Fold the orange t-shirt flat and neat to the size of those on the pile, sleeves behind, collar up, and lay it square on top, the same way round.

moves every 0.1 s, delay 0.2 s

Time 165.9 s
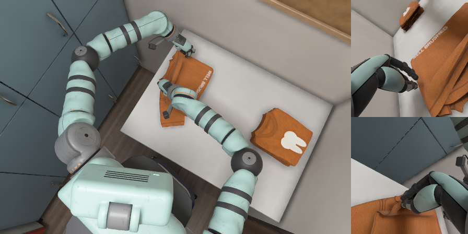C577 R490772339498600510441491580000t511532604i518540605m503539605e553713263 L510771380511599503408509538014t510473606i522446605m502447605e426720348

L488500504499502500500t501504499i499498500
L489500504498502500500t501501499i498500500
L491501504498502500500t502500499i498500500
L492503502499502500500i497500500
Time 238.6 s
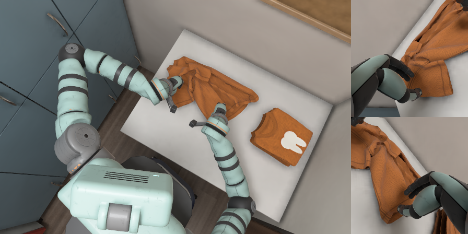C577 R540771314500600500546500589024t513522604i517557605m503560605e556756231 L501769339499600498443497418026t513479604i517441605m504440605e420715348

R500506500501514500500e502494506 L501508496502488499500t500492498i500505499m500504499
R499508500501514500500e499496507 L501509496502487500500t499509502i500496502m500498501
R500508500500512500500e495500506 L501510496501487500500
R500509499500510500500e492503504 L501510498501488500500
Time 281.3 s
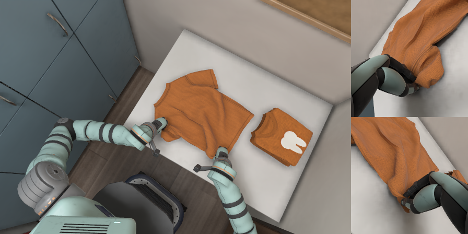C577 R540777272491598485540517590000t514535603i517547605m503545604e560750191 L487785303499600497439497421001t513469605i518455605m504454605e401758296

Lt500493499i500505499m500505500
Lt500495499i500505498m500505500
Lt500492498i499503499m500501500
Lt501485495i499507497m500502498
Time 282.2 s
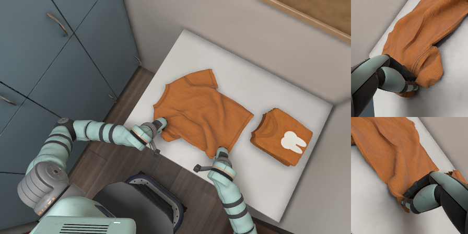C577 R540777272491598485540517590000t514535603i517547605m503545604e560750191 L487785303499600497439497421000t511467606i516457606m503462603e401758296

L499501501
Li502513495
hold
hold
L500501500t503479493i496512495m501503499
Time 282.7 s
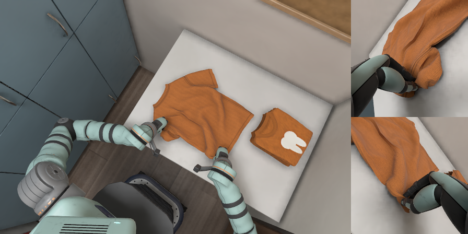C577 R540777272491598485540517590000t514535603i517547605m503545604e560750191 L486785304499600497439497421000t511465605i520458605m503461603e401758296

L500501499
Li495509496
hold
Lt503480492i494511495m500506497
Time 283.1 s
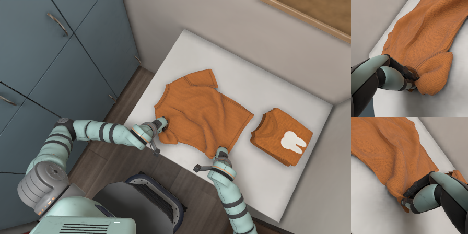C577 R540777272491598485540517590000t514535603i517547605m503545604e560750191 L487785304499600497439497421000t511463605i521459605m504460605e401758296

Lm500506498
hold
L499502500
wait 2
L498498499
R499498500 L498494499
R499497499 L497490500i496513494
L496487499m501507496
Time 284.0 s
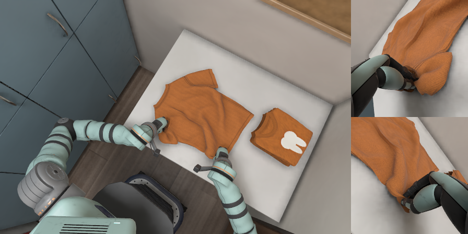C577 R540777272491598485540517590000t514535603i517547605m503545604e560750191 L486785304498600497439496421000t510463605i520459605m503460606e401758296

L495485498
R500498498 L494484499
R500497499 L492485499
R500497499 L491487499499500501500
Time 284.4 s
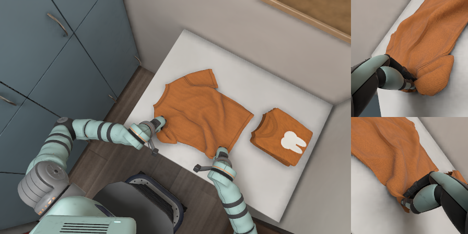C577 R540777272491598485540517590000t514535603i517547605m503545604e561750191 L485779303499600497439497421000t508463605i518458605m505457607e400758297

L490488499
R499498499 L489488500498500501500
R499497498 L488489500498500502500
L487491500498500502500
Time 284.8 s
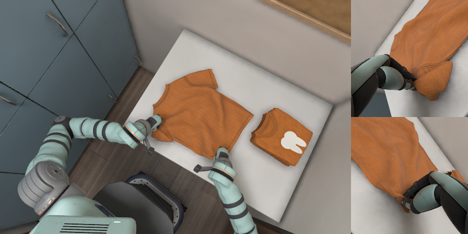C577 R540776272491598485540517590000t514535603i517547605m503545604e561750191 L481774304498600495439495421000t508463605i518458605m506457607e398756298

L488493500498500501500
R500498499 L489494500498500501500
L490495500
L491496500499500501500
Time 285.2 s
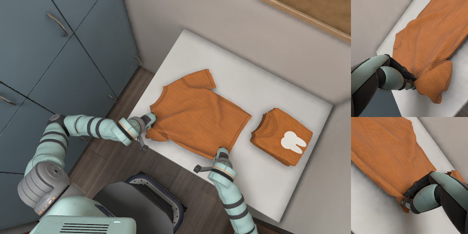C577 R540776272491598485540517590000t514535603i517547605m503545604e561750191 L475771304496600492439491422000t508463605i518458605m506457607e394754299

hold
hold
hold
hold
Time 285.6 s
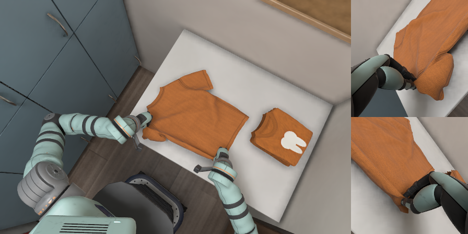C577 R540776272491598485540517590000t514535603i517547605m503545604e561750191 L473770304495599491439490422000t508463605i518458605m506457607e392753300

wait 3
R500496499501500499500 L500493500501500499500
R500493499503500498500 L501488501502500499500
R500491499504500498500 L501485502503500499500
R500490499505500498500 L502483502504500498500
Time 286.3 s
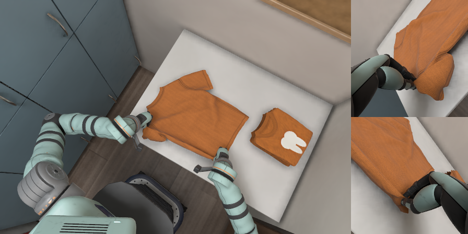C577 R540775272492599486540516590000t514535603i517547605m503545604e561750191 L473768304496600492439491422000t508463605i518458605m506457607e393752301

R500490500505500497500 L502481502504500498500
R499490500505500497500 L502481502504500498500
R499491500504500498500 L502484502503500498500
R500493499503500498500 L501488501502500499500
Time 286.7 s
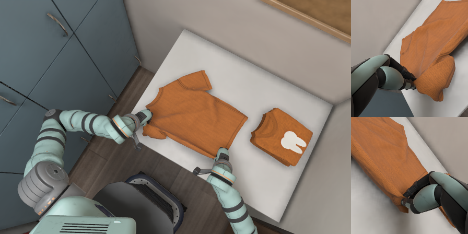C577 R541771272496600493540508591000t514535603i517547605m503545604e562750189 L474761306498600497438497421000t508463605i518458605m506457607e395749304

R500495499 L500493500
L500496499
L500498499
hold
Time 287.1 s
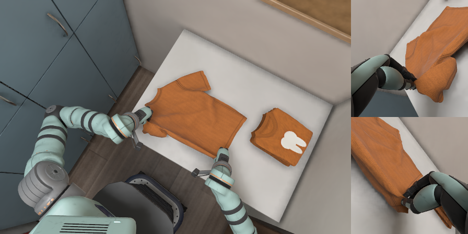C577 R541769273498600497541504591000t514536603i517547605m503545604e562750189 L474757307500600500438500421000t508463605i518458605m506457607e396748306

hold
hold
R500502499501500499500 L500503500501500499500
R500505500503500499500 L501509501502500499500
R500507500504500498500 L502513502503500498500
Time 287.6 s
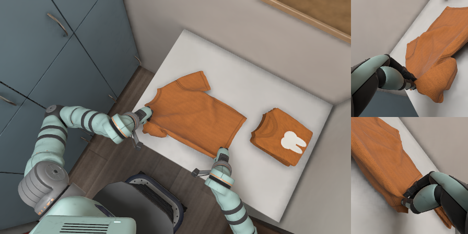C577 R541769273498600497541503591000t514536603i517547605m503545604e562750189 L475758307500600500438500421000t508463605i518458605m506457607e396748305

R500509500504500498500 L502516503503500498500
R500511501504500497500 L502519504504500498500
R501512501505500497500 L502521504505500498500
R502512502505500497500 L502522503505500497500
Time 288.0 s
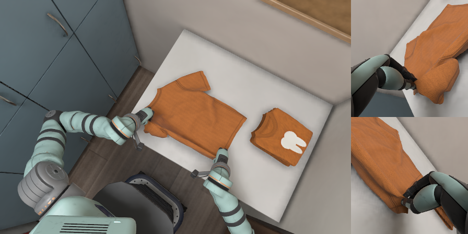C577 R541773273501600502540497591000t514536603i517547605m503545604e560753185 L476765309502600504439504421000t508463605i518458605m506457607e393753300

R502511502505500497500 L502522503504501497500
R502510503505500497500 L501520503504501498500
R502509503505500498500 L501517502504500498500
R501507502504500498500 L501514501503500498500
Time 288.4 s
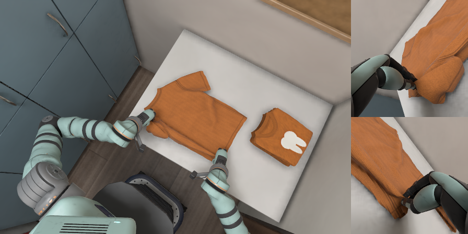C577 R542779275506599510540489591000t514536603i517547605m503545604e558755182 L477775311506599511438512422000t508463605i518458605m506457607e388754296

R501505501503500498500 L501510501503500498500
L500505500
R500500500
hold
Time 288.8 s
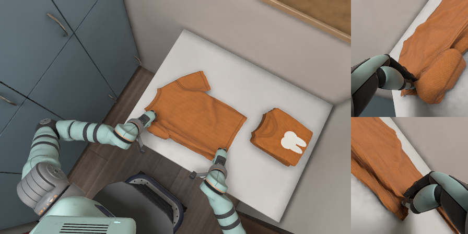C577 R543782276509599515540483590000t514536603i517547605m503545604e557756180 L478781312509598515439517423000t508463605i518458605m506457607e386755294

L500499499
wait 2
Rt502520490i500484492m501495497 Lt506486495i499509496m498506496
R500498499t500503498i501497498m501504500 L500498499t505502499i500496499m498496498
Rt499488502i501509500m500512501 Lt505515500i500485501m499489499
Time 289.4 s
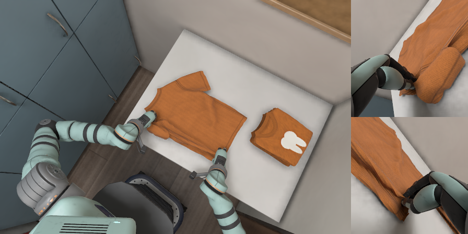C577 R543783276509599515540483590000t514536603i517547605m503545604e557756180 L478781312509598515439517423000t508463605i518458605m506457607e386755294

Rt499484502i501511500m500513501 Li500482500m500486499
R499498499t499483502i501512501 L499498500t504519500i500483500m500487500
Rt499491501i500506501 Lt501510500i500493500
Rt500497500m500501500 Lt500505500i500498500
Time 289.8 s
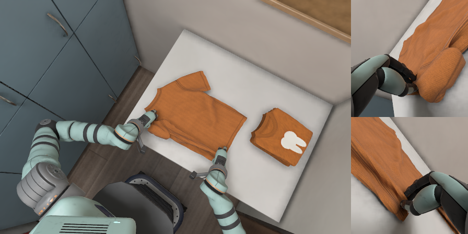C577 R543782276509599515540483590018t513525604i518555605m503557605e557756180 L478781312509598515439517423017t513474605i518444606m504446605e386755294

Ri500499500 L500498499i500501500
R500496499 L500494499499500500500
R500492499499500501500 L500488499498500501500
R500488500 L500483500498500501500
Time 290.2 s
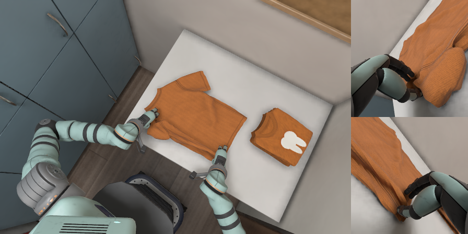C577 R543782276509599515540483590027t513520604i518559606m503559605e557756180 L478781312509599515439517423029t513482605i518440606m504440605e386755295

R500486500499500501500 L500481500498500501500
R499485500498500501500 L501481501497500502500
R499485499497500501500 L501483501497500502500
R500486499497500501500 L504485504498500501500
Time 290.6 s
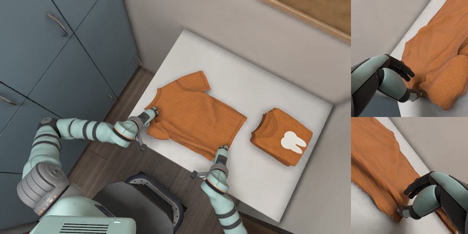C577 R543777276507599513540485590026t513520604i518558606m503559605e558754183 L478774312507599511439513422029t513482605i518440605m504440605e389754297

R500486500498500501500 L508487507499500501500
R501486503498501501500 L513489512499500501500
R504487506499501501500 L518489517
R507488510499501501500 L523490521
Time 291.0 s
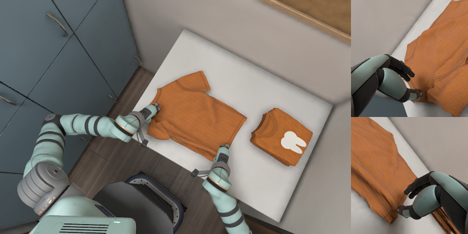C577 R543772277506599509540489591026t513520604i518558606m503559605e559753187 L480768315505600508438509422029t513482605i518440605m504440605e396753301

R508488514499501501500 L526491523499500500500e526490515
R510489516499501501500e505490517 L526493524e526489514
R511491517e504489516 L526495524500500500500e526490510
R510493517500502500500e501491515 L524496521500500500500
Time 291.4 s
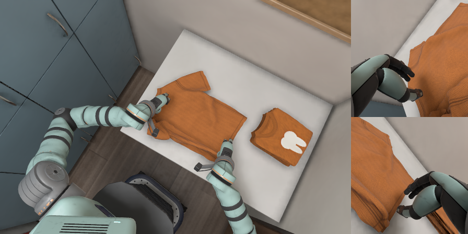C577 R546767282504600507542492590026t513520604i518558606m503559605e561749193 L491765324504600506438507422029t513482605i518440605m504440605e407749307

R509495515500502501500 L520497518499500500500
R508498513499501501500 L518499516
R507499511499501500500 L517499515500500500500
R506499510499502500500 L515500513500500501500
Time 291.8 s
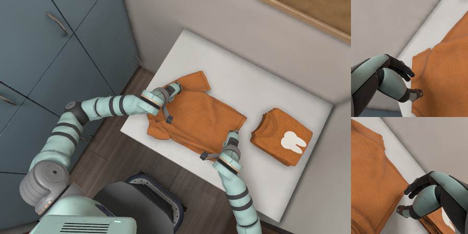C577 R551765289503600506544494590026t513520604i518558606m503559605e561746199 L502764334503600504438505422029t513482605i518440605m504440605e416746309

R506500508499502501500 L513500511
R505501507 L511500510499500500500
R504501506500501500500 L509500508
R502500503 L505499504
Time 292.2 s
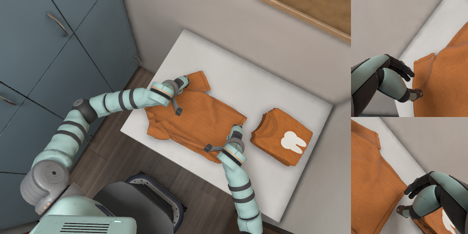C577 R554766294502600503546496589026t513520604i518558606m503559605e561744203 L508765340502600504438504422029t513482605i518440605m504440605e423743310

hold
R499498499500500500500
hold
hold
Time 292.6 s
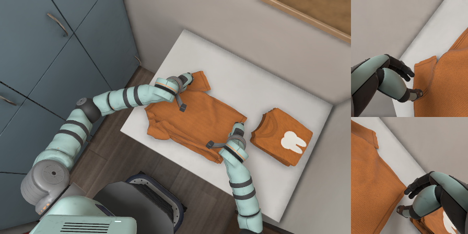C577 R555766296502600503547496588026t513520604i518558606m503559605e561744204 L510765341502600503438503422029t513482605i518440605m504440605e424743311

B507501499
B520502496
B533504492
B541505491
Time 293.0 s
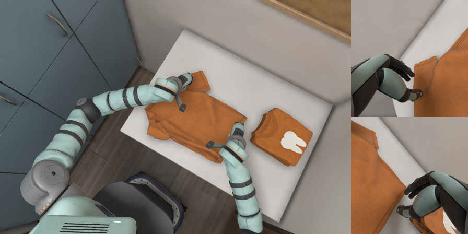C577 R556766296502600504547496588026t513520604i518558606m503559605e563744207 L511764342502600504438504422029t513482605i518440605m504440605e427743314

B543505491
B537504492
B523503494
B508501498
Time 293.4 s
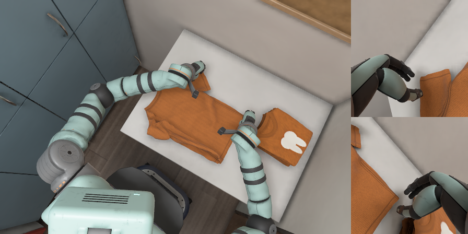C577 R569767310501600502550497587026t513520604i518558606m503559605e572744219 L526766358502600502436503423029t513482605i518440605m504440605e439743330

hold
hold
hold
hold
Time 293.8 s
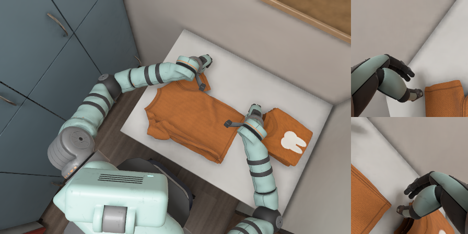C577 R570766311502600504550496587026t513520604i518558606m503559605e573744220 L527764358502600503435504424029t513482605i518440605m504440605e440743331

hold
hold
hold
hold
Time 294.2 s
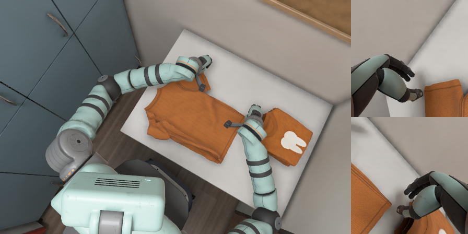C577 R571767312502600503550497587026t513520604i518558606m503559605e573744220 L528766360502600503435503424029t513482605i518440605m504440605e441743331

hold
R497501500t500501500i500499500 L498502500t500498500i500501500m500501500
R495504501499499500500t500505499i500496499m500499500 L497505499
R492505501499498501500t500501500i500499500 L495507499499501501500i500501500
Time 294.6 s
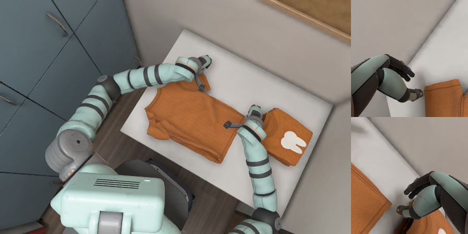C577 R571766312502600503550496587026t513520604i518558606m503559605e573744220 L528765359502600503435504424029t513482605i518440605m504440605e440743331

R491506501499498501500m500499500 L494508498
R491509501499497500500 L494510498499501501500
R492511501499497500500i500501500 L495512499
R494512500499497501500 L496513499499501500500
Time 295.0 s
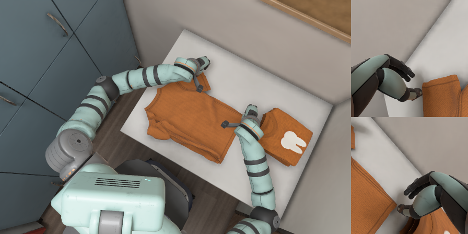C577 R568770312501600501548498588023t513522604i518557605m503558605e572746221 L526769359501600502434502424026t513480605i518441605m504441605e438744331

R496513500499498501500 L497514499499502500500
R498513500 L498514499499501501500
R499513499500499500500 L500513499
R499513499 L500512499
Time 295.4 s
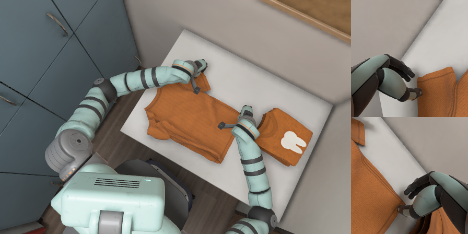C577 R565776313500600500544500590024t513521604i518557605m503558605e570748220 L524776359500600500433500426026t513480605i518441605m504441605e436746329

R499512499 L499511499
R500509499 L499509499
R500507499 L499507499
L500503499
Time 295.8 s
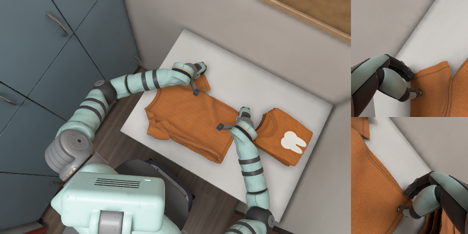C577 R565782313500600500544500590024t513521604i518558605m503558605e569749219 L524782359500600500433500426026t513480605i518441605m504441605e436748328

hold
hold
hold
R500500499 L499499499
R500502499 L499502499
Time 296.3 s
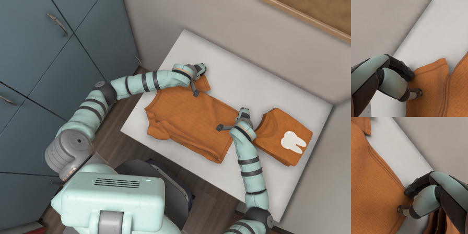C577 R565784313500600500544500590024t513521604i518558605m503558605e569750219 L524784359500600500433500426026t513480605i518441605m504441605e436748328

R499502499 L500504499
R499501499 L500503499
R499501499 L499502499
hold
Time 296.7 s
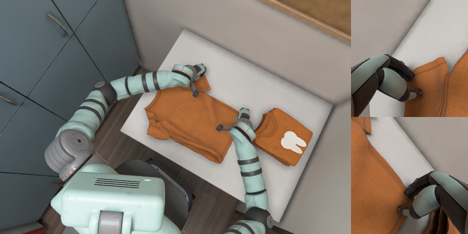C577 R565785313500600500544500590024t513521604i518558605m503558605e568750219 L524785359500600500433500426026t513480605i518441605m504441605e436749327

Lt500501500
R500501499
Li500501500
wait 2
Rm500499501
Lt500501500
Rt500499501
hold
Rt500504500i500495500m500494500 Lt500496500i500505500m500505500
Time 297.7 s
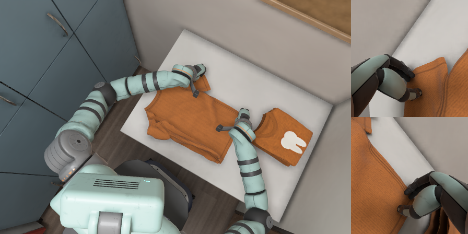C577 R565785313500600500544500590023t513521605i518558605m503557606e568750219 L524785359500600500433500426026t513480604i518442605m504441605e436749327

Rt500506500
Ri500495500m500494500 Lt500496500i500506500m500505500
Rt500505500i500495500m500494500 Lt500496500i500506500m500505500
Rt500505500i500495500m500495500 Lt500496500i500506500m500505500
Rt500505500i500495500m500495500 Lt500496500i500506500m500505500
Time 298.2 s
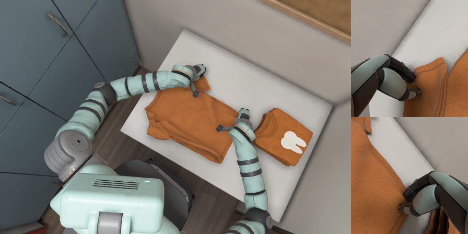C577 R565785313500600500544500590012t513526605i518552605m503550605e568750219 L524785359500600500433500426017t512477604i518448606m504447605e436749327

Rt500506500i500495500m500495500 Lt500495500i500506500m500505500
Rt500506500i500495500m500495500 Lt500495500i500506500m500505500
Rt500507500i500494500m500495500 Lt500495500i500506499m500505500
Rt500508499i500494499m500494499 Lt500495500i500506499m500505500
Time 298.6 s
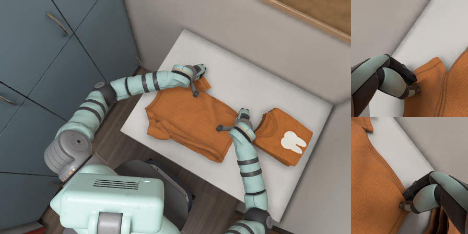C577 R565785313500600500544500590002t513531605i518546606m503544606e568750219 L524785359500600500433500426006t512472605i518454606m504453605e436749327

Rt500504498i500493498m500494499 Lt500494500i500506499m500505500
R500502500t500509497i499495498m500497498 L500501500t500494500m500505500
Rt501516495i499491497m501496497 L500502500t500497499i500503499
R500501499t502523492i498488495m501495496 Lt501490497i499506498m500503499
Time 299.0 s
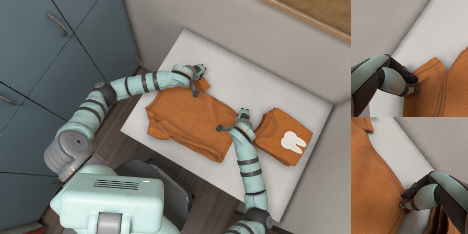C577 R565785313500600500544500590000t512530606i518543606m503541606e568750219 L524785359500600500433500426000t512470606i518458605m504458606e436749328

Rt502524492i498487495m501494497 Lt502483494i498510496m500505497
Rt502523491 Lt503478492i498513494m500506496
R500502500 L499501500
Lt503479492m501505497
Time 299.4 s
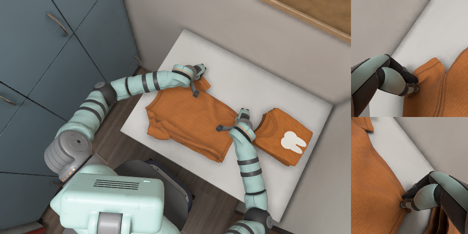C577 R565785313500600500544500590000t511532606i514544606m503541605e568750219 L524785359500600500433500426000t511470605i517459605m503460605e436749327

L499502500
hold
R500501499 L500502499
hold
R500502499
hold
